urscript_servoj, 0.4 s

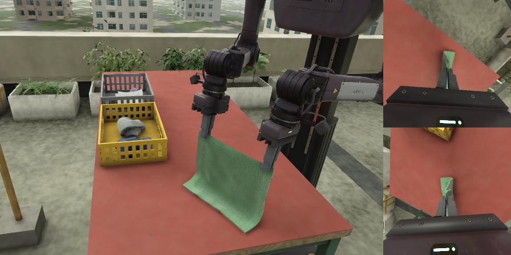R joints -6 6 -25 108 15 -89 101, 426 -106 978, 19 3 -98, -98 2 -19, 4. L joints -5 5 -26 107 25 -90 90, 430 110 978, 18 -4 -98, 98 -2 18, 4. Torso joints 940. Base. Camera 1001 380 1391, -64 -61 -47, -71 70 5
servoj([-0.1088, 0.1080, -0.4334, 1.8875, 0.2671, -1.5587, 1.7676]) # right
rq_move(245) # right
servoj([-0.0887, 0.0944, -0.4486, 1.8686, 0.4420, -1.5691, 1.5653]) # left
rq_move(246) # left
set_torso([0.940])
set_base([0.000, 0.000, 0.0000])

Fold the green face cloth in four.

servoj([-0.2492, 0.1822, -0.4904, 1.9304, 0.3080, -1.3966, 1.8001]) # right
rq_move(255) # right
servoj([-0.2560, 0.1123, -0.4560, 1.9176, 0.4570, -1.3971, 1.5531]) # left
rq_move(255) # left
